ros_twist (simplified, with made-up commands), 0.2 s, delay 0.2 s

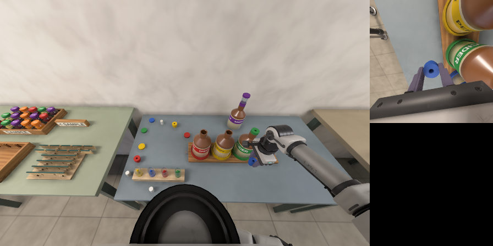R 520 -341 878, 1 0 -100, 100 5 1, 35. Base. Head 0 48. Camera 249 0 1462, 67 0 -74, 0 -100 0

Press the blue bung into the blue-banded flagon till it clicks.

twist: {linear: {x: 0.082, y: -0.100, z: 0.192}, angular: {x: 0.00, y: 0.00, z: 0.00}}
gripper: {position: 0.025}
cmd_vel: {linear: {x: 0.000, y: 0.000}, angular: {z: 0.00}}
head: {pan: 0.00, tilt: 0.00}
